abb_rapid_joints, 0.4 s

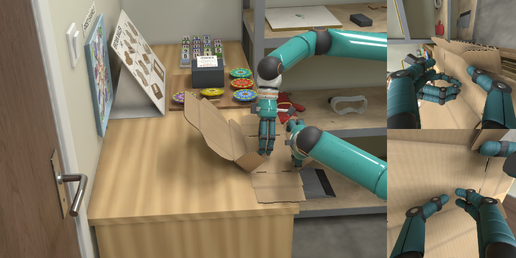R joints 117 51 -74 80 101 -68 -38, 623 -19 23, 11 40 -91, -6 92 39, 11, tips 0 -13 144, 12 15 146, -12 15 147. L joints 96 66 -59 98 128 -49 -54, 544 19 62, -1 -85 -52, 2 52 -85, 59, tips 0 38 145, 12 -38 146, -12 -38 146. Torso joints 313. Base. Camera 820 1253 801, 0 -88 -48, -100 2 -4
T_ROB_R: MoveAbsJ [116.8,50.5,-73.8,80.0,101.0,-68.2,-38.2], vmax, fine, tool0;
T_ROB_R: g_MoveTo 11.3;
T_ROB_R: Set_thumb [0.0,-13.5,144.1];
T_ROB_R: Set_index [11.5,15.0,146.1];
T_ROB_R: Set_middle [-11.5,14.8,146.7];
T_ROB_L: MoveAbsJ [96.2,66.1,-58.7,98.3,128.0,-48.9,-54.0], vmax, fine, tool0;
T_ROB_L: g_MoveTo 59.4;
T_ROB_L: Set_thumb [0.0,38.4,144.8];
T_ROB_L: Set_index [11.5,-37.9,146.4];
T_ROB_L: Set_middle [-11.5,-38.1,146.4];
Set_torso [313.3];
Set_base [0.0,0.0,0.0];

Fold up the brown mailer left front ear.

T_ROB_R: MoveAbsJ [115.7,50.3,-74.5,79.9,100.7,-68.0,-38.4], vmax, fine, tool0;
T_ROB_R: g_MoveTo 38.1;
T_ROB_R: Set_thumb [0.0,-40.1,150.0];
T_ROB_R: Set_index [11.5,15.7,146.2];
T_ROB_R: Set_middle [-11.5,14.6,146.3];
T_ROB_L: MoveAbsJ [89.6,72.9,-51.1,95.5,138.0,-55.0,-64.1], vmax, fine, tool0;
T_ROB_L: g_MoveTo 59.8;
T_ROB_L: Set_thumb [0.0,38.9,145.8];
T_ROB_L: Set_index [11.5,-38.2,146.4];
T_ROB_L: Set_middle [-11.5,-38.2,146.4];
Set_base [0.0,-0.1,0.0];
